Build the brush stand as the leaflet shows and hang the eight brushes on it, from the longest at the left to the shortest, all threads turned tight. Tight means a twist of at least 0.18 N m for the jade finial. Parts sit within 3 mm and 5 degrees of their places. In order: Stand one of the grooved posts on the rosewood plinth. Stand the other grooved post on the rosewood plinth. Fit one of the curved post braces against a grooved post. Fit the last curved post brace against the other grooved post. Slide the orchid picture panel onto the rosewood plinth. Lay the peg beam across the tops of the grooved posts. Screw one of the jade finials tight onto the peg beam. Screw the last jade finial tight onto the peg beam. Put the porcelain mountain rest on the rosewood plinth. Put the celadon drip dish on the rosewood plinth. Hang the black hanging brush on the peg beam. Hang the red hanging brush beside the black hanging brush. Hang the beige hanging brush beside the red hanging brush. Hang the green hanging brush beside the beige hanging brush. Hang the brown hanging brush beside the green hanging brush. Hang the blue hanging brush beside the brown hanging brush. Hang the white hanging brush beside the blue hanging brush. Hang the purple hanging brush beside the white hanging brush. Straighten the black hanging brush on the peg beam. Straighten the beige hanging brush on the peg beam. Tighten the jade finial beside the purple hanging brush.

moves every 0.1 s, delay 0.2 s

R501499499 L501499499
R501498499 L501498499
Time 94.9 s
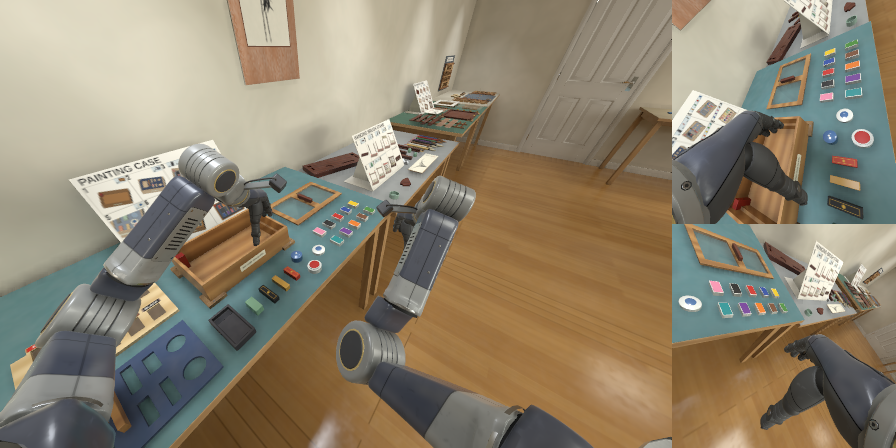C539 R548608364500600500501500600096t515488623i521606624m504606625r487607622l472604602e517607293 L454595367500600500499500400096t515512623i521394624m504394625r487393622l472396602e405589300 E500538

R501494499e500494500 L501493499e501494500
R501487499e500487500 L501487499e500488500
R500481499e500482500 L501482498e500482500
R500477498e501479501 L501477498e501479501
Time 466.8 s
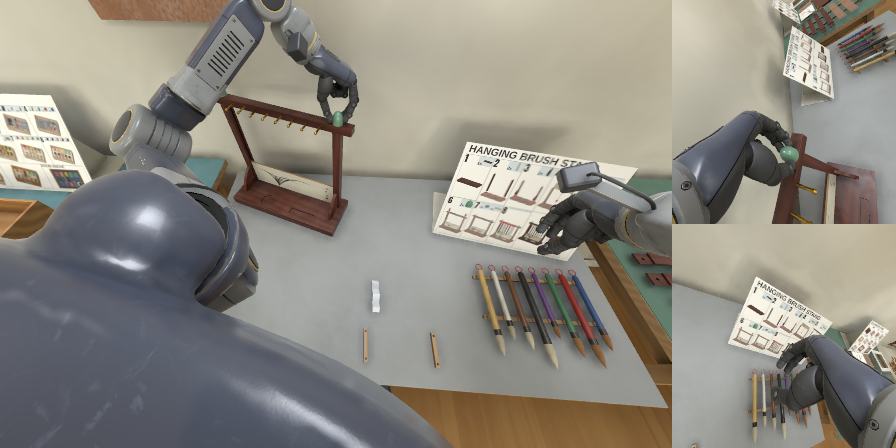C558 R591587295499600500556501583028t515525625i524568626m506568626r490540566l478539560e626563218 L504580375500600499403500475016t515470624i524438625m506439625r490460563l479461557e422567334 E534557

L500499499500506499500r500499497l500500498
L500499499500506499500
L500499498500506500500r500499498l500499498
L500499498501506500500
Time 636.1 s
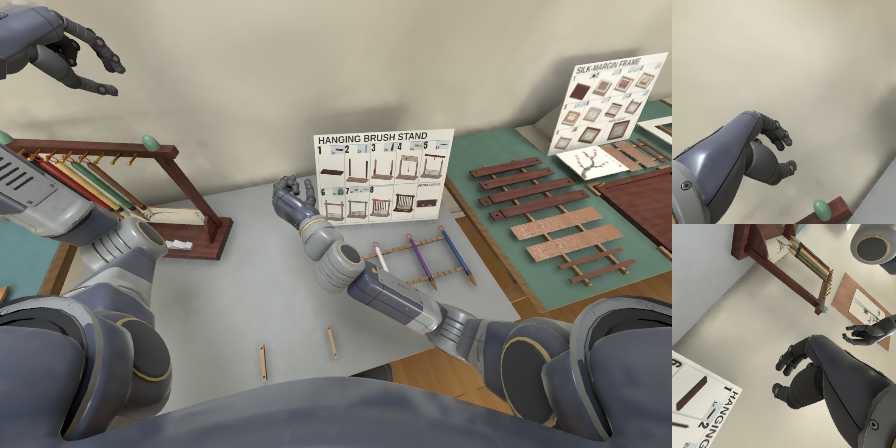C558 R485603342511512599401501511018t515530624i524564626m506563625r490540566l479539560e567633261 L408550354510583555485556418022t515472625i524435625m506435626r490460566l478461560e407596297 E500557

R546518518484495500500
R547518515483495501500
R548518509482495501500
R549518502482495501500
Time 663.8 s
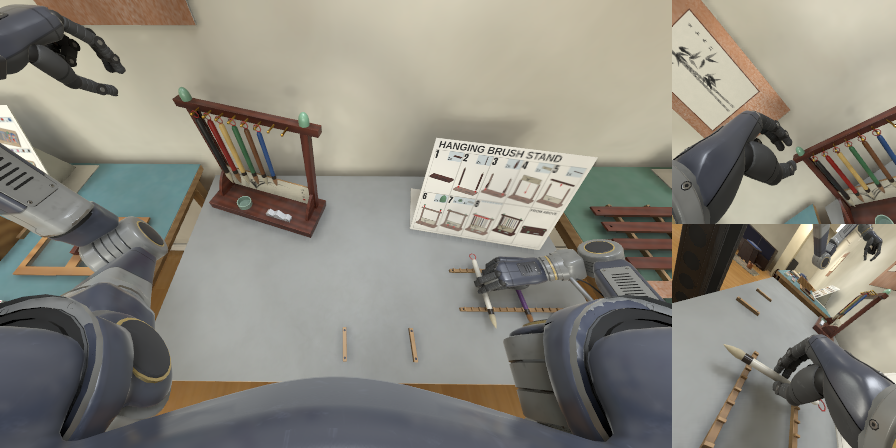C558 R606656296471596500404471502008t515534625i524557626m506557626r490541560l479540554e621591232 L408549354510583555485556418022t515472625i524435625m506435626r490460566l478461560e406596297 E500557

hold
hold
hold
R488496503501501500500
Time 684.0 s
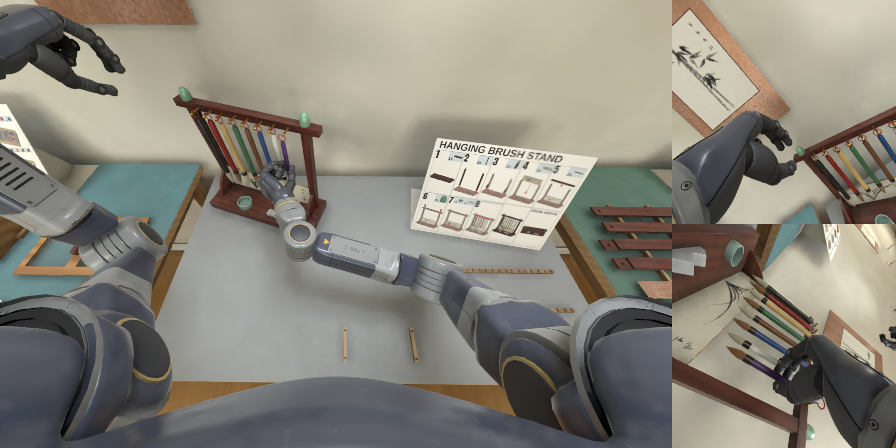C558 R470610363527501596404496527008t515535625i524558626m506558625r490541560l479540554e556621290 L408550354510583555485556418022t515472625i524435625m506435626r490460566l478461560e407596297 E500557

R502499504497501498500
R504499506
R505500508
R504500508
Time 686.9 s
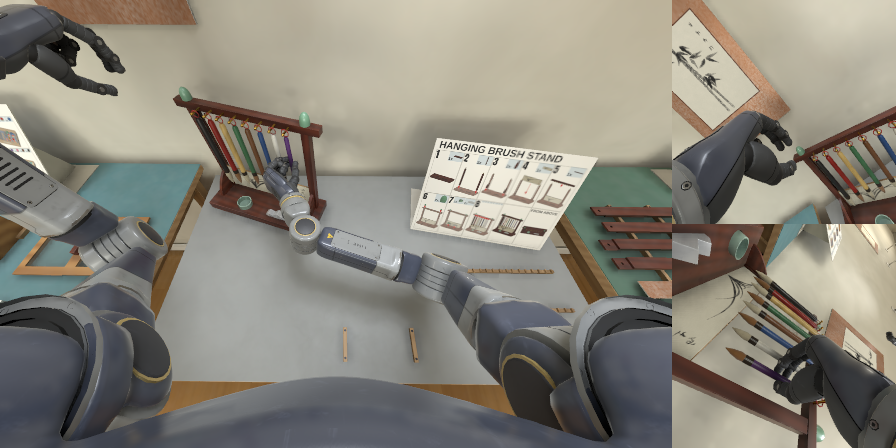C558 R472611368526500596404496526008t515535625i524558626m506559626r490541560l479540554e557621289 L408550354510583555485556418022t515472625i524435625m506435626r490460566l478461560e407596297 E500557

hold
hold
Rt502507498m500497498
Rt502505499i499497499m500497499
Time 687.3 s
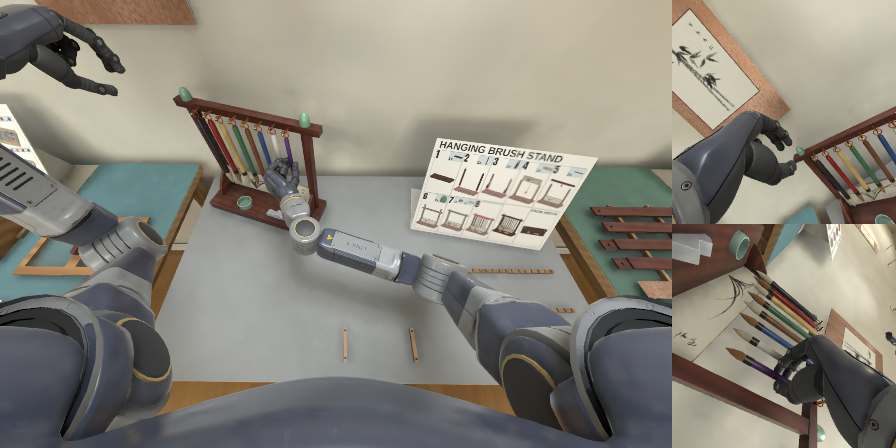C558 R472612368526500596404496526008t515535625i524558626m506559626r490541560l479540554e557621289 L408550354510583555485556418022t515472625i524435625m506435626r490460566l478461560e407596297 E500557

Rt500502500i500499500m500499500
Rt500499500i500501500m500501500
Rt500498500i500502500m500503500
Rt500497500i500504500m500504500
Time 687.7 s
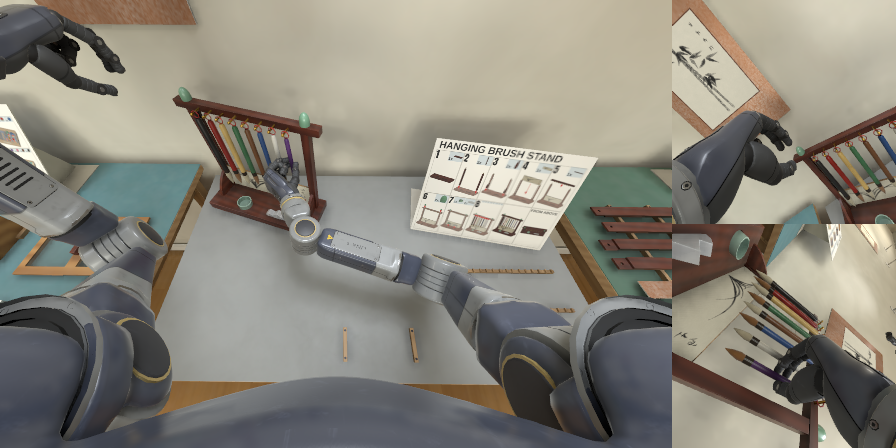C558 R472612368526500596404496526009t515534625i524558626m506559626r490541560l479540554e557621289 L408550354510583555485556418022t515472625i524435625m506435626r490460566l478461560e407596297 E500557

Rt500496500i500505500m500505500
Rm500502500r500500502l500500502
Rt500499499i500502499r500498503l500499504
Ri500500499r500498503
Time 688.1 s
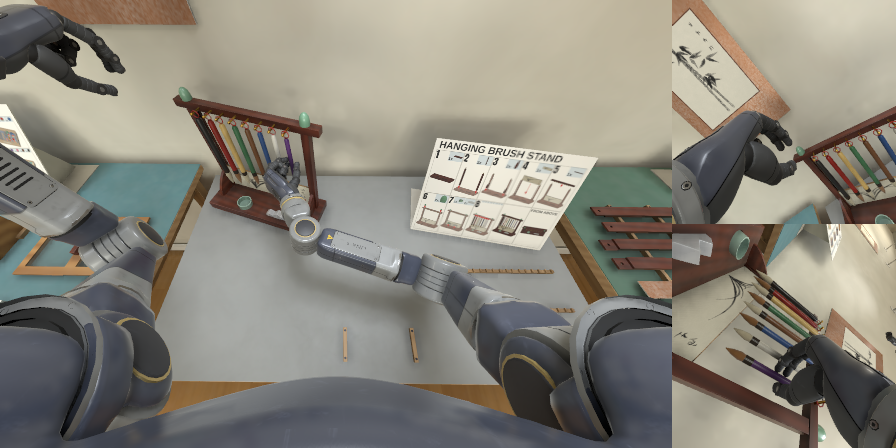C558 R472612368526500596404496526017t514531625i524563626m506564626r490541560l479540554e557621289 L408550354510583555485556418022t515472625i524435625m506435626r490460566l478461560e407596297 E500557

Rm500499499r500499503
R501499498l500500502
R500500494
R498500489r500501501
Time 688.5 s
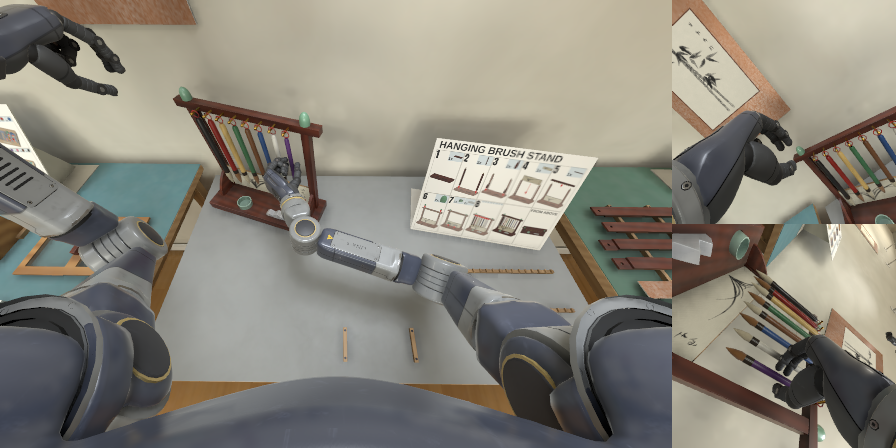C558 R472612368527500596404496526017t515530624i524563625m506563625r490539564l478539558e557621289 L408550354510583555485556418022t515472625i524435625m506435626r490460566l478461560e407596297 E500557

R497499483r500501501
R496499478
R494499474t500501500r500500501
R494499473e495503496
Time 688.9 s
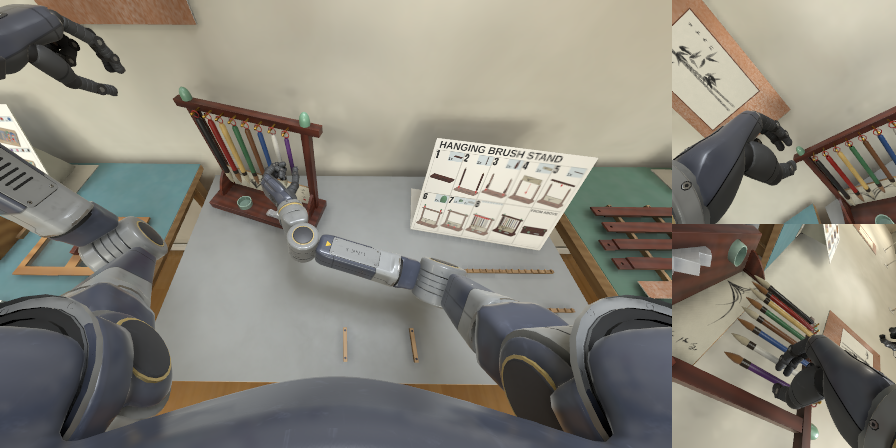C558 R470612361526500596404496526017t515530624i524563625m506563625r490540565l478539560e556622287 L408550354510583555485556418022t515472625i524435625m506435626r490460566l478461560e407596297 E500557

R495499475
R495500478
R498500487
R500499495
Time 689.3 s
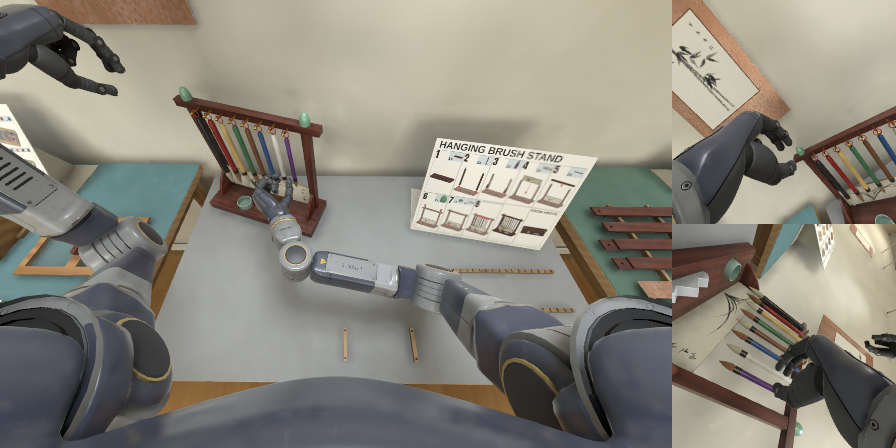C558 R467612352526500596404496526016t515531624i524563625m506563625r490540566l478539560e555624285 L408549354510583555485556418022t515472625i524435625m506435626r490460566l478461560e407596297 E500557

hold
hold
R501491499 L500506501501499496500
R501481499 L499513503501497491500
R501475499 L498519505501496487500
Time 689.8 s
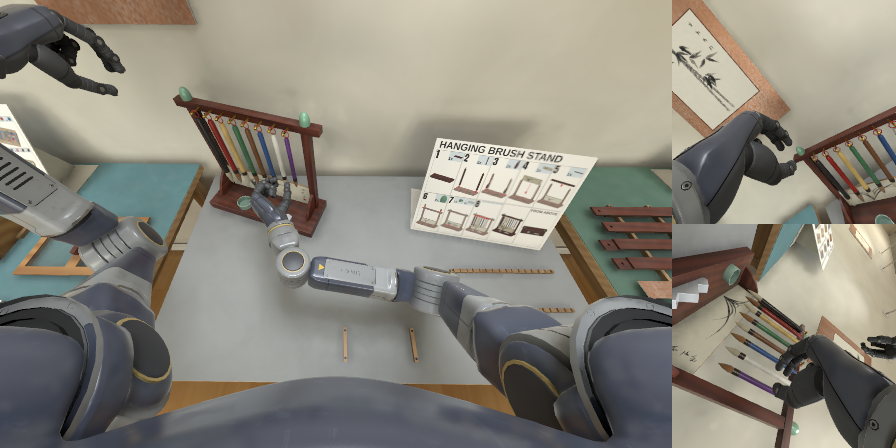C558 R467612350526500596404496526016t515531624i524563625m506563625r490540566l478539560e554624285 L408550354511583555485556418022t515472625i524435625m506435626r490460566l478461560e408597297 E500557

R501473499 L498522506502496486500
R501475499 L497524507502496484500
R501479499 L497525507502495483500
R501487499 L497526507502495483500
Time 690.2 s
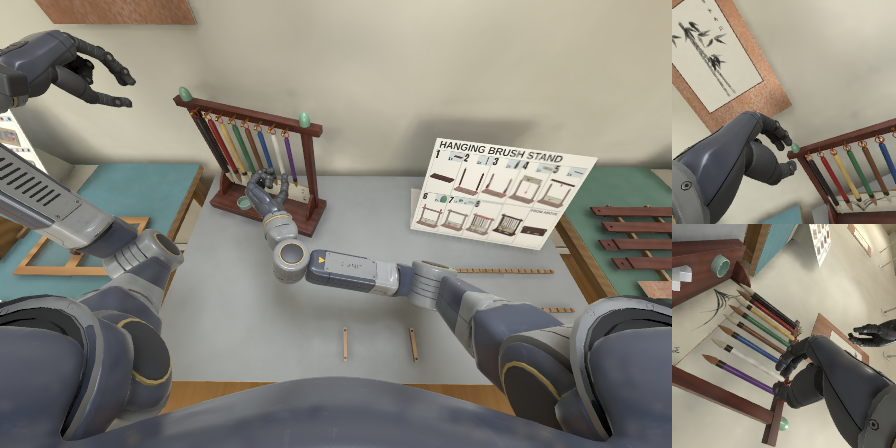C558 R467601350527500596404496527016t515531624i524563625m506563625r490540566l478539560e552622288 L407559357524578557501559419022t515472625i524435625m506435626r490460566l478461560e414608293 E500557

L497526507502495483500
L498526508502495483500
L498527508502495483500
L498527507502495483500
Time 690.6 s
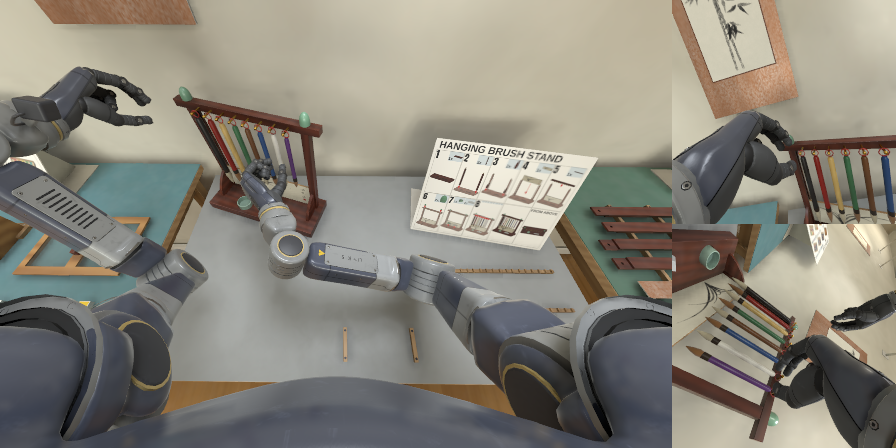C558 R467597350527500596404496526016t515531624i524563625m506563625r490540566l478539560e551621289 L406570361539568561523557421022t515472625i524435625m506435626r490460566l478461560e424618287 E500557

L498526507502495483500
L497526507502495484500
L498527507502495484500
L498527507502495483500
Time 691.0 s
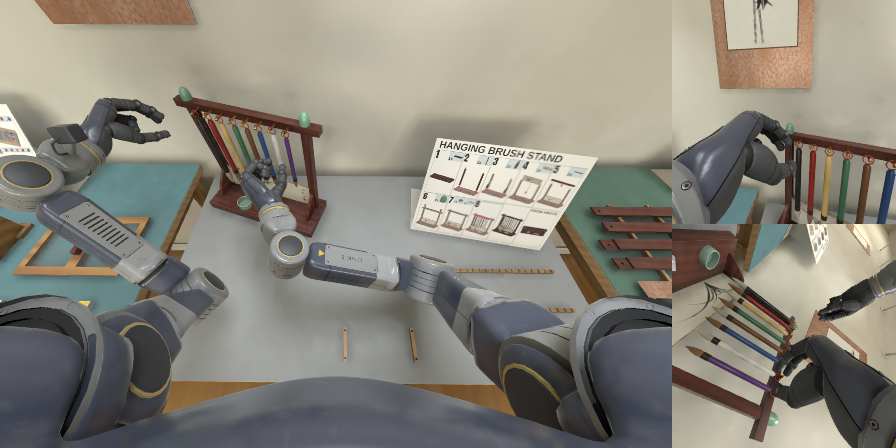C558 R467597350527500596404496526016t515531624i524563625m506563625r490540566l478539560e551621289 L405580365550557566541552425022t515472625i524435625m506435626r490460566l478461560e430624282 E500557

L498526507503495483500
L498527508502495483500
L498527507502495483500
L499527507502495483500
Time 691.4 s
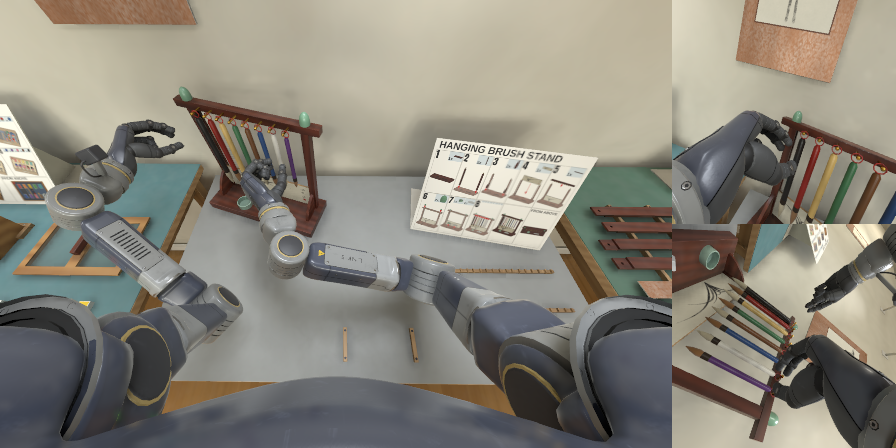C558 R467597350527500596404496526016t515531624i524563625m506563625r490540566l478539560e551621289 L404592368557541571558541430022t515472625i524435625m506435626r490460566l478461560e438629275 E500557

L499527507502495483500
L499527508502495483500
L499527508502495483500
L499526507502495484500
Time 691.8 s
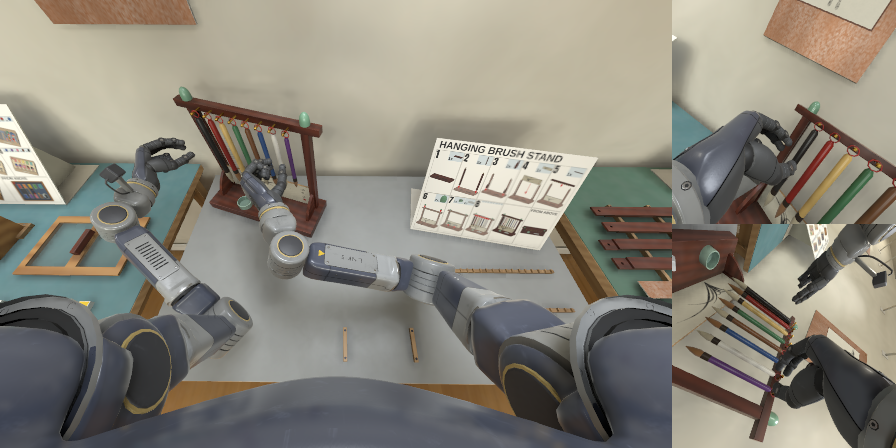C558 R467597350527500596404496526016t515531624i524563625m506563625r490540566l478539560e551621290 L403605373560521577573523436022t515472625i524435625m506435626r490460566l478461560e444633267 E500557

L499524506502495485500
L499520505501496487500
L500516504501497490500
L501508502501498494500
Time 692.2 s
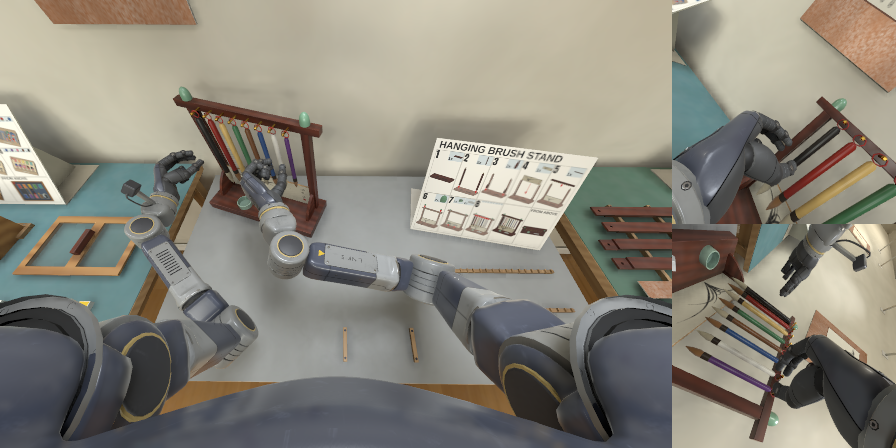C558 R467597350526500596404496526016t515531624i524563625m506563625r490540566l478539560e551621289 L402614376558506581581508441022t515472625i524435625m506435626r490460566l478461560e446633265 E500557

L501502500
hold
hold
hold
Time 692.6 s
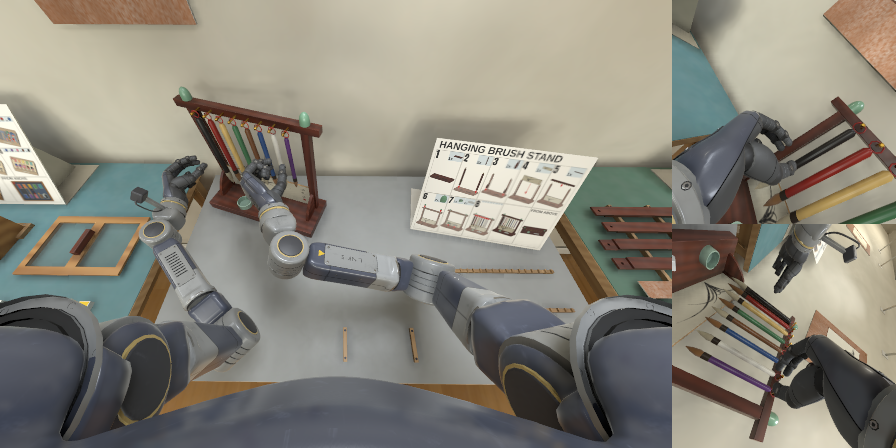C558 R467597350526500596404496526016t515531624i524563625m506563625r490540566l478539560e551621290 L402619378556500583583500444022t515472625i524435625m506435626r490460566l478461560e447634264 E500557

hold
hold
L501498499
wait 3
L504499505
L508499511
L511499514500501501500
L511500514
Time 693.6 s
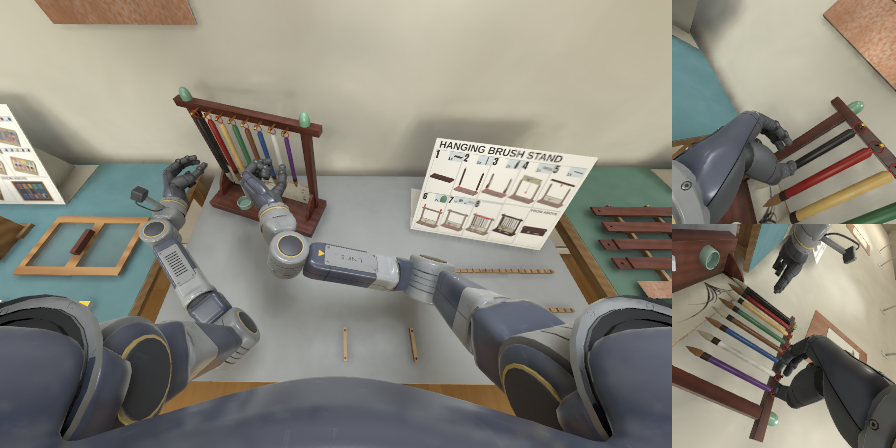C558 R467597350526500596404496526016t515531624i524563625m506563625r490540566l478539560e551621290 L403619379556500583583500444022t515472625i524435625m506435626r490460566l478461560e447633265 E500557

L510499513
L510499511
L509499510
L507499509
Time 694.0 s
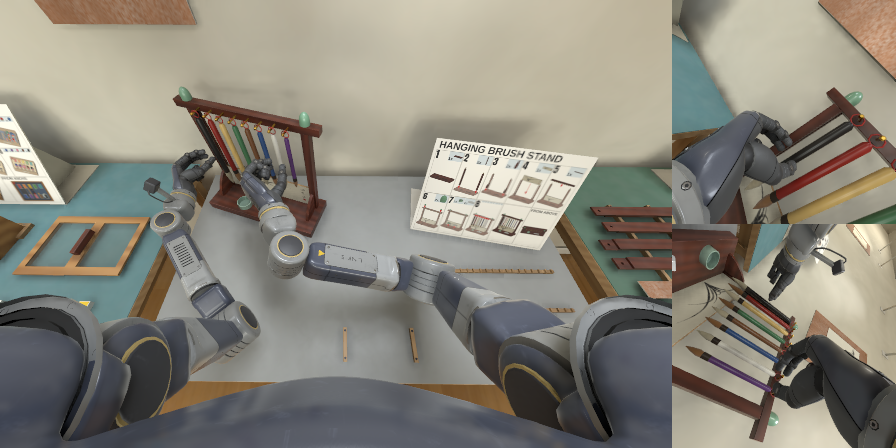C558 R467597350527500596404496526016t515531624i524563625m506563625r490540566l478539560e551621289 L407619386557500582582501443022t515472625i524435625m506435626r490460566l478461560e447633268 E500557

L506498507
L505498505t500494500i500505500m500505500
L503499503t500493500m500506500
Lt500493500i500506500m500506500
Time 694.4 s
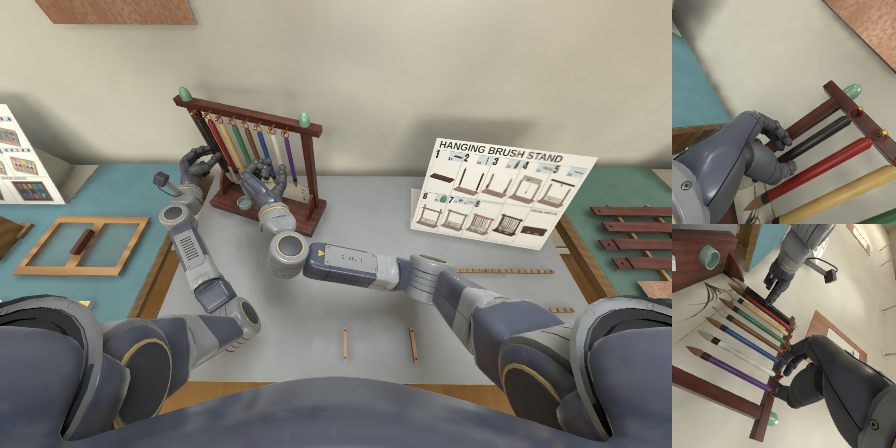C558 R467597350527500596404496526016t515531624i524563625m506563625r490540566l478539560e551621289 L410619389557500582582501443022t515472625i524435625m506435626r490460566l478461560e447632269 E500557

Lt500498500i500502500
Lt500494498i499502499m500502498r500500499l501500499
Lt501490497i499503499m500503498r500500497l501500497
Li499503499
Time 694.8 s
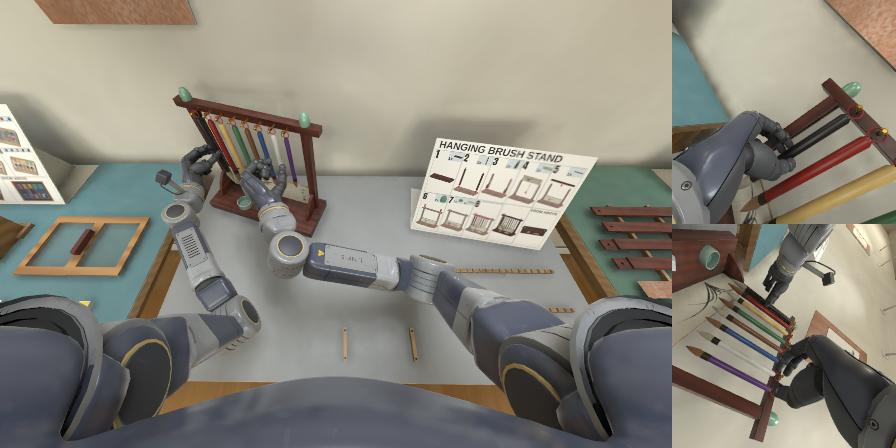C558 R467597350526500596404496526016t515531624i524563625m506563625r490540566l478539560e551621289 L410619390557500582582501443013t515468626i524440626m506440626r490460566l478461560e447632270 E500557

Li499505498m500505498r500500497l501500497
Lr500500497
Li500505499r500500497l500500498
hold
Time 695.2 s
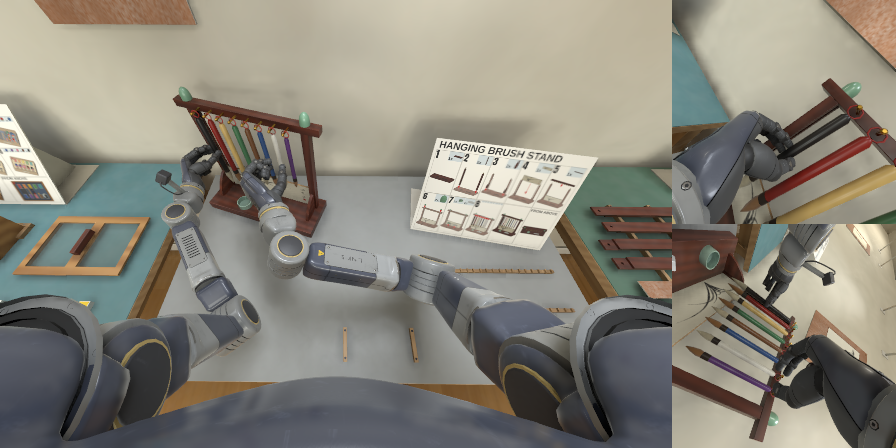C558 R467597350526500596404496526016t515531624i524563625m506563625r490540566l478539560e551621289 L410619390557500582582501443012t515467625i524440625m507439625r490460563l479461556e447632270 E500557

Lt500491497r500499498l500499498
hold
hold
Lm499504499r500499498l500499499
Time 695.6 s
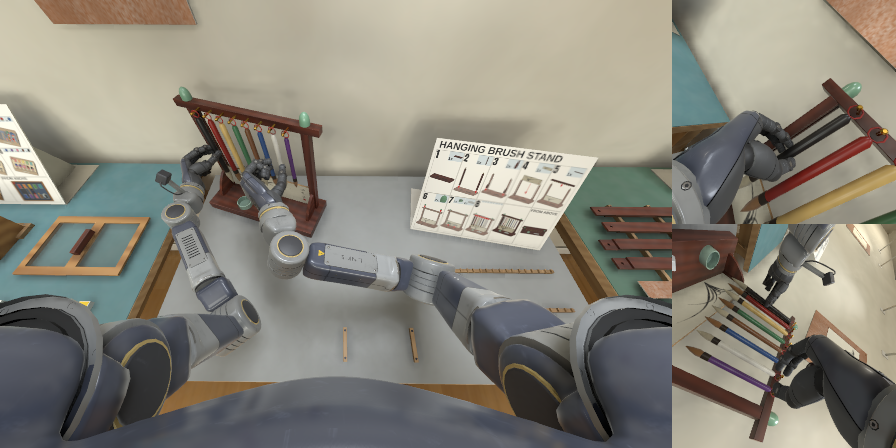C558 R467597350526500596404496526016t515531624i524563625m506563625r490540566l478539560e551621289 L410619390557500582582501443012t515467625i524440626m507440625r490460560l479461554e447632270 E500557

hold
hold
hold
hold
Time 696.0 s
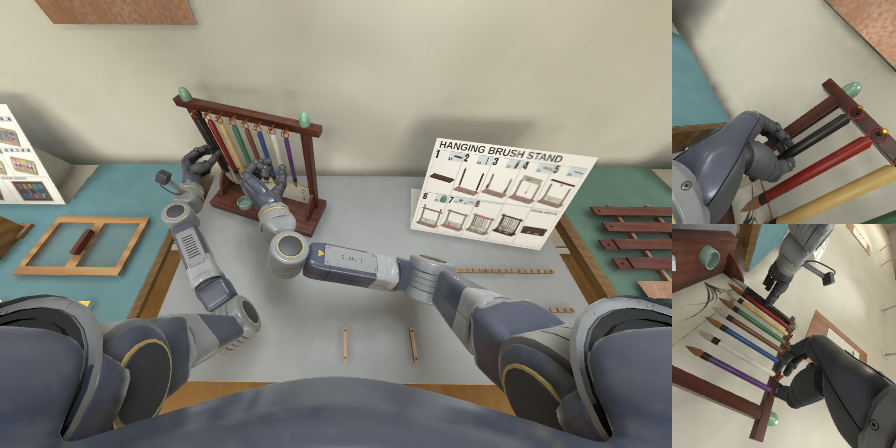C558 R467597350526500596404496526016t515531624i524563625m506563625r490540566l478539560e551621289 L410619390557500582582501443012t515467625i524440626m506440626r490459558l478459553e447632270 E500557

hold
L501498499
L501497499
L502496499
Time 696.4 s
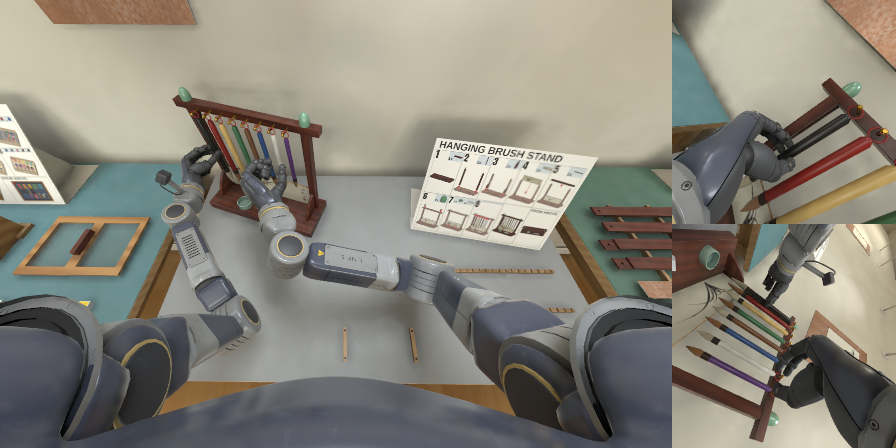C558 R467597350526500596404496526016t515531624i524563625m506563625r490540566l478539560e551621289 L410619390557500582582501443012t515467625i524440626m506440626r490459558l478459553e447632270 E500557

L502495499
hold
hold
hold
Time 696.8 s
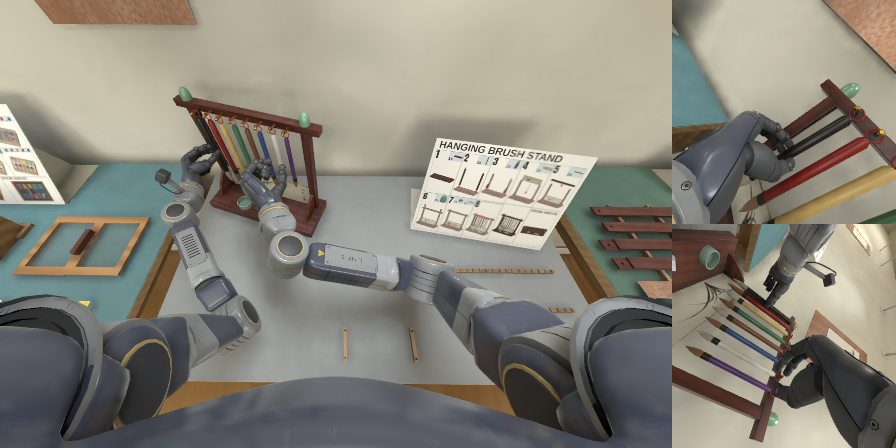C558 R467597350527500596404496526016t515531624i524563625m506563625r490540566l478539560e551621289 L410618390557500582582501443012t515467625i524440626m506439626r490459558l478459553e447632270 E500557

L500499499500502499500t502491497r499499500
L500499499499505499500
L499499500499506499500
L500499500498506499500
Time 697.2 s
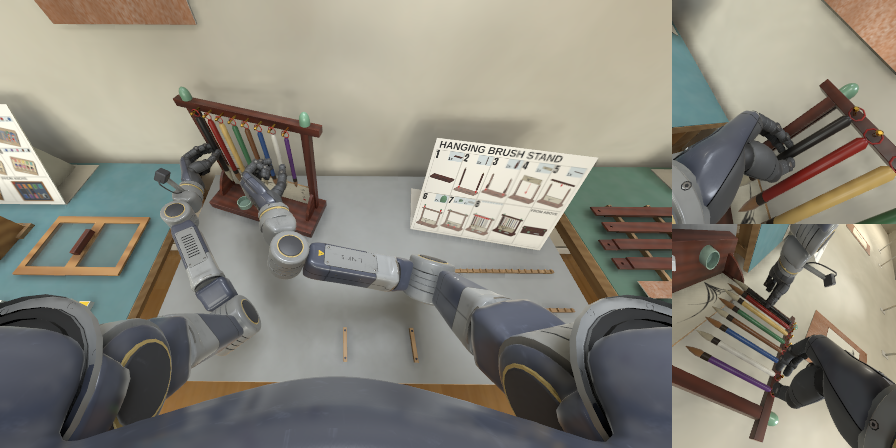C558 R467597350526500596404496526016t515531624i524563625m506563625r490540566l478539560e551621289 L410618390558500582582500442012t515467625i524440626m506439626r490459558l478459553e447632270 E500557

L501500499499504499500
L501500499499502499500
L500501499
L501501499500501500500
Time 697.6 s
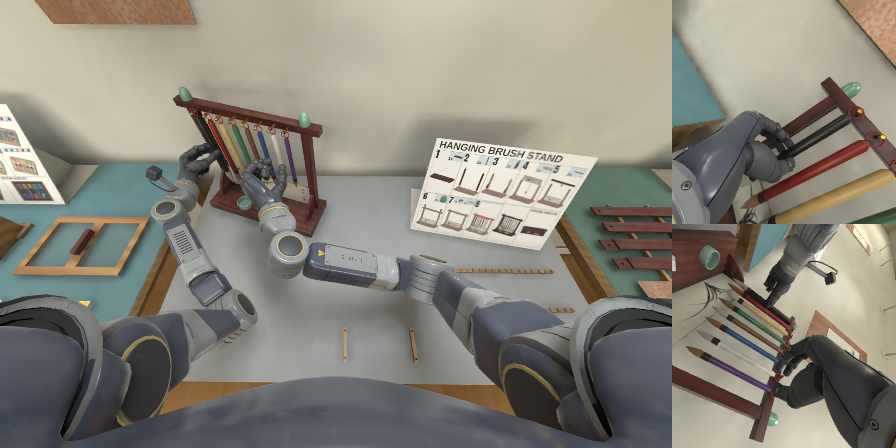C558 R467597350526500596404496526016t515531624i524563625m506563625r490540566l478539560e551621289 L410618390564500577577497436012t515467624i524440626m506440626r490458558l478459553e445631273 E500557

hold
hold
hold
hold
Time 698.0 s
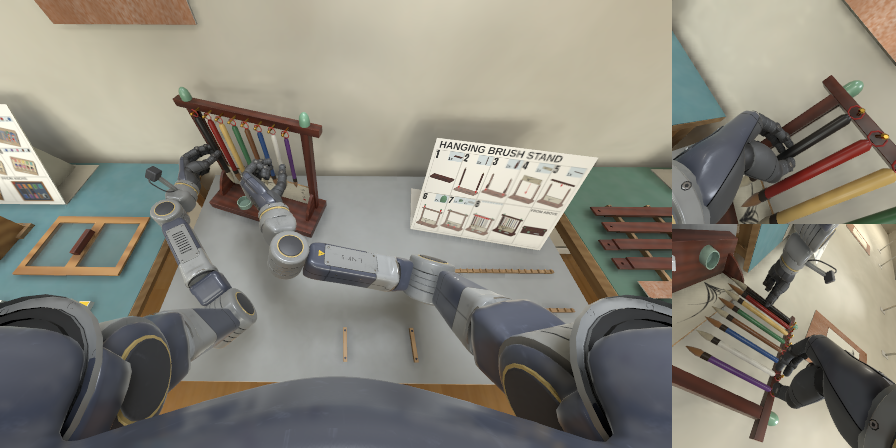C558 R467597350526500596404496526016t515531624i524563625m506563625r490540566l478539560e551621289 L410618390565500576576497435012t515467624i524440626m506440626r490458558l478459553e444630273 E500557

L501500499
hold
hold
hold
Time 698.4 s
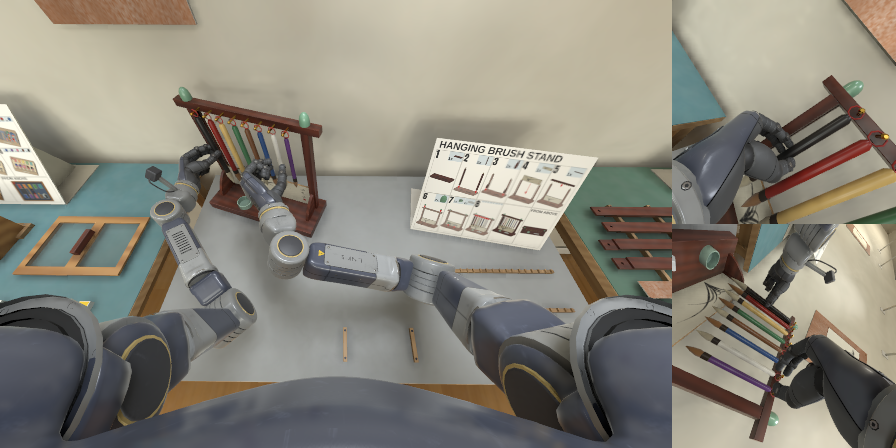C558 R467597350526500596404496526016t515531624i524563625m506563625r490540566l478539560e551621289 L410618390565500576576497435012t515467624i524440626m506440626r490458558l478459553e444630273 E500557

hold
hold
hold
L501499499
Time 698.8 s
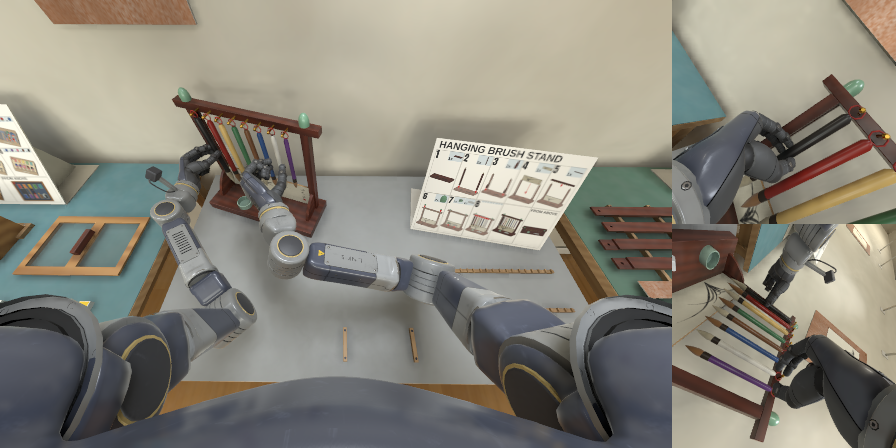C558 R467597350526500596404496526016t515531624i524563625m506563625r490540566l478539560e551621290 L410619390565500576576497435012t516467624i524440626m506440626r490458558l478459553e444630273 E500557

L501498499
L501497499
L501496499
hold
Lt500491498i498505498
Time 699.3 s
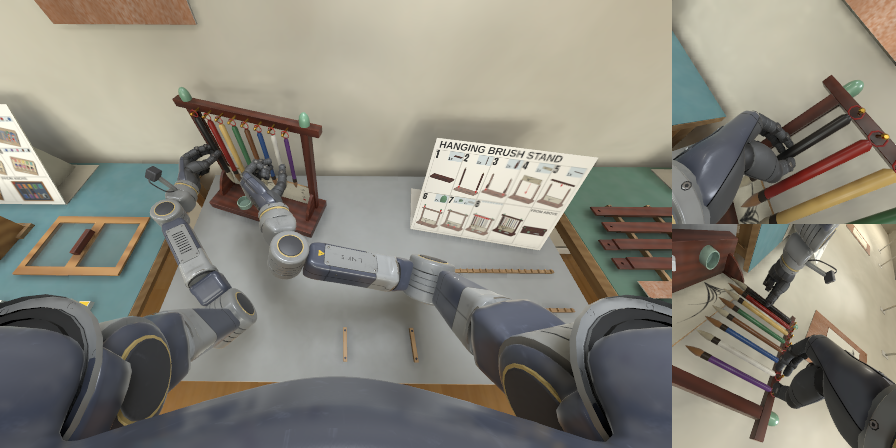C558 R467597350526500596404496526016t515531624i524563625m506563625r490540566l478539560e551621289 L410618390565501576576497435012t515467624i524440626m506440626r490458558l478459553e444630273 E500557

hold
hold
hold
L501498500500500501500
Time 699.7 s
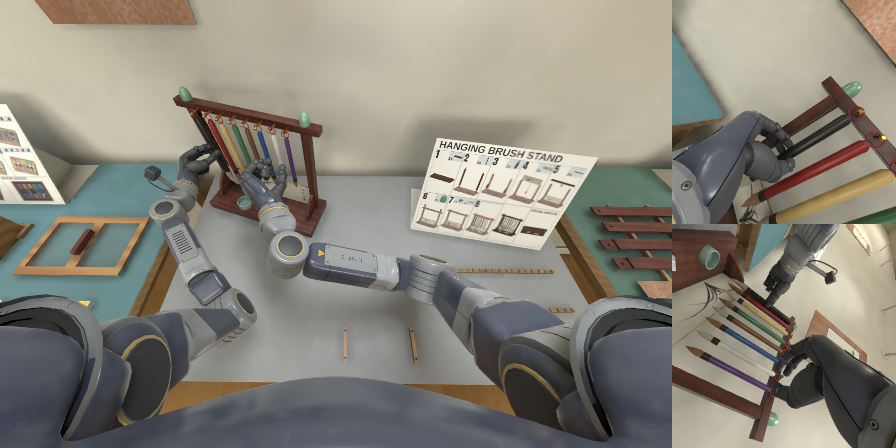C558 R467597350526500596404496526016t515531624i524563625m506563625r490540566l478539560e551621289 L410618390565501576576497435012t515467625i523440625m506440626r490458558l478459553e444630273 E500557

hold
L501499500500501502500
hold
hold
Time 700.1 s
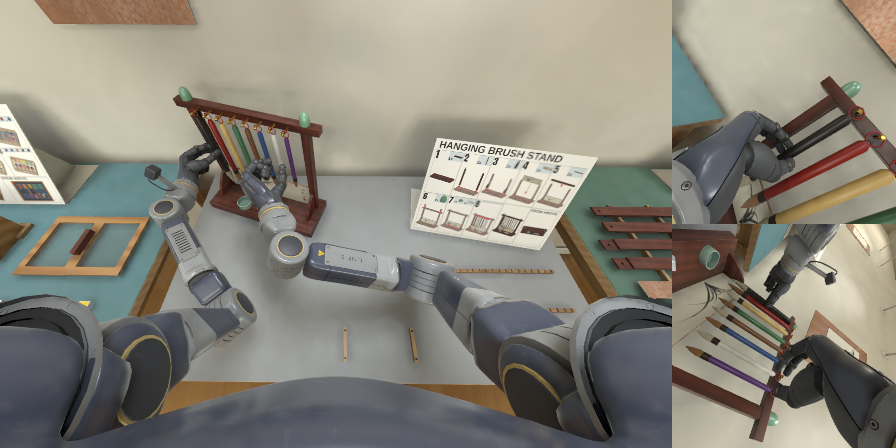C558 R467597350526500596404496526016t515531624i524563625m506563625r490540566l478539560e551621289 L410618391565501576576497435012t515467625i523440625m506440626r490458558l478459553e444630274 E500557

L501500499
L501501499
L501501499499500500500
hold
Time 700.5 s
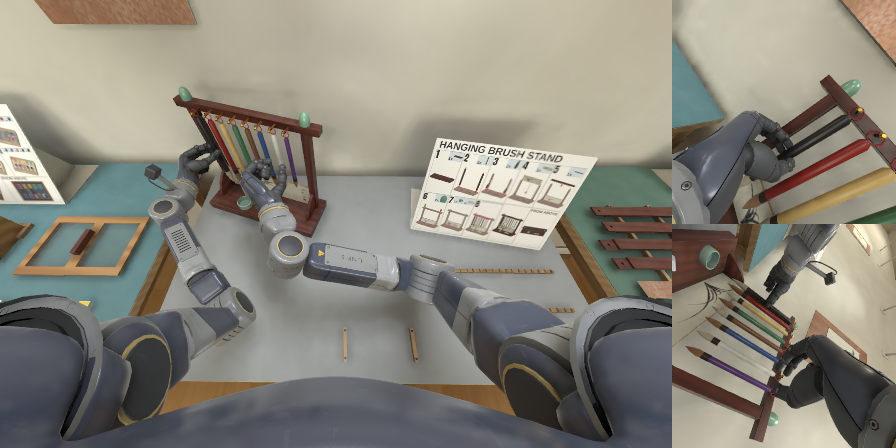C558 R467597350526500596404496526016t515531624i524563625m506563625r490540566l478539560e551621289 L410618391566502575575498434012t515467625i523440625m506440626r490458558l478459553e444630274 E500557

hold
hold
Lt501493498i500503499
Lt500498500i500501500m500501500
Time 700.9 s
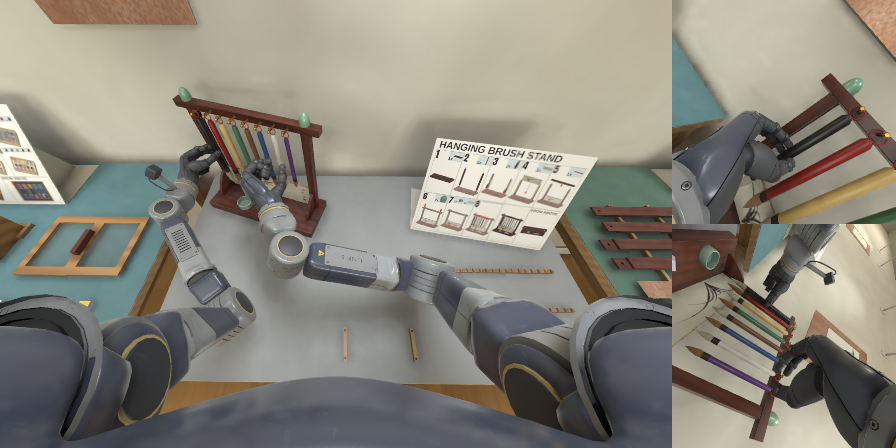C558 R467597350526500596404496526016t515531624i524563625m506563625r490540566l478539560e551621289 L410619391566503575575498434012t515467625i523440625m506440626r490458558l478459553e444630274 E500557

Lt500501500i500499500m500499500
Lt500502500i500498500m500498500
Lt500503500i500497500m500496500
Lt500504500i500496500m500496500
